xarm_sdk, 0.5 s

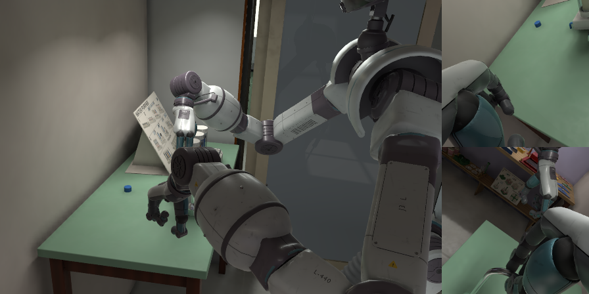R 597 -54 206, -1 5 -100, -13 99 5, 5, tips 22 46 153, 30 71 154, 6 72 154. L 562 250 134, 0 0 -100, -85 53 0, 18, tips 24 -31 133, 25 -86 136, 9 -54 93. Base. Camera 315 1028 663, 15 -93 -34, -98 -18 6
right.set_servo_cartesian([597.3, -53.7, 205.6, 177.1, -0.3, -172.5])
right.set_gripper_position(39)
right.move_thumb(21.8, 45.6, 152.8)
right.move_index(30.1, 71.2, 154.3)
right.move_middle(5.8, 71.7, 153.9)
left.set_servo_cartesian([561.8, 250.4, 133.8, -180.0, 0.0, -122.1])
left.set_gripper_position(129)
left.move_thumb(23.9, -31.3, 133.3)
left.move_index(25.5, -85.7, 135.5)
left.move_middle(8.9, -54.0, 92.9)
base.move(0.0, 0.0, 0.0)

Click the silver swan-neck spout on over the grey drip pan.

right.set_servo_cartesian([593.9, -69.9, 280.0, 177.0, -0.7, -187.8])
right.set_gripper_position(0)
right.move_thumb(22.6, 59.1, 148.5)
right.move_index(29.4, 62.5, 151.3)
right.move_middle(6.2, 68.3, 152.5)
left.set_servo_cartesian([561.6, 250.5, 134.0, -180.0, 0.0, -122.1])
left.set_gripper_position(131)
left.move_thumb(24.4, -31.2, 133.3)
left.move_index(25.2, -85.1, 134.8)
left.move_middle(8.9, -54.0, 93.0)
base.move(0.1, 0.0, 0.0)
